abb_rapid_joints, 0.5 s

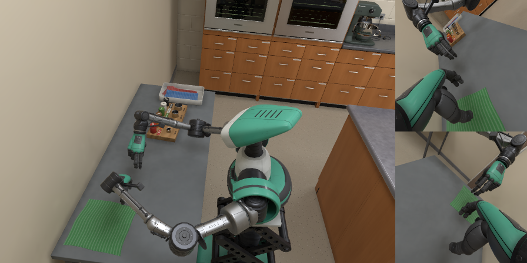R joints 73 25 -38 77 85 -96 -51, 563 -91 163, 4 1 -100, -1 100 1, 70, tips 15 4 124, 24 89 126, 6 89 125, -10 40 66, -22 39 60. L joints 91 38 -69 73 109 -80 -56, 577 124 164, 4 -1 -100, -1 100 -1, 69, tips 15 -5 124, 24 -89 125, 6 -89 125, -10 -40 66, -21 -39 59. Torso joints 229. Base. Camera 263 926 1190, 2 -78 -62, -99 -8 7
T_ROB_R: MoveAbsJ [73.0,25.3,-38.2,76.8,84.7,-95.7,-50.6], vmax, fine, tool0;
T_ROB_R: g_MoveTo 70.2;
T_ROB_R: Set_thumb [14.9,4.1,124.1];
T_ROB_R: Set_index [23.6,89.4,125.6];
T_ROB_R: Set_middle [6.2,89.1,125.3];
T_ROB_R: Set_ring [-9.9,40.0,66.3];
T_ROB_R: Set_little [-21.6,38.7,59.8];
T_ROB_L: MoveAbsJ [91.2,38.0,-69.4,73.3,109.3,-80.4,-55.8], vmax, fine, tool0;
T_ROB_L: g_MoveTo 69.4;
T_ROB_L: Set_thumb [14.9,-4.6,124.1];
T_ROB_L: Set_index [23.6,-88.8,125.5];
T_ROB_L: Set_middle [6.0,-89.3,125.0];
T_ROB_L: Set_ring [-9.5,-40.2,65.6];
T_ROB_L: Set_little [-21.4,-39.1,59.5];
Set_torso [228.7];
Set_base [0.0,0.0,0.0];

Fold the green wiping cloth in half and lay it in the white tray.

T_ROB_R: MoveAbsJ [72.8,25.5,-38.1,77.0,84.8,-95.7,-50.7], vmax, fine, tool0;
T_ROB_R: g_MoveTo 70.0;
T_ROB_R: Set_thumb [15.0,3.9,124.0];
T_ROB_R: Set_index [23.6,89.6,125.6];
T_ROB_R: Set_middle [6.2,89.5,125.2];
T_ROB_R: Set_little [-21.4,38.6,59.8];
T_ROB_L: MoveAbsJ [91.3,37.8,-69.5,73.4,109.2,-80.3,-55.5], vmax, fine, tool0;
T_ROB_L: g_MoveTo 69.2;
T_ROB_L: Set_index [23.6,-89.4,125.4];
T_ROB_L: Set_middle [6.0,-89.5,125.0];
T_ROB_L: Set_ring [-9.6,-40.1,65.6];
T_ROB_L: Set_little [-21.3,-39.1,59.5];
Set_base [-0.7,57.8,0.1];
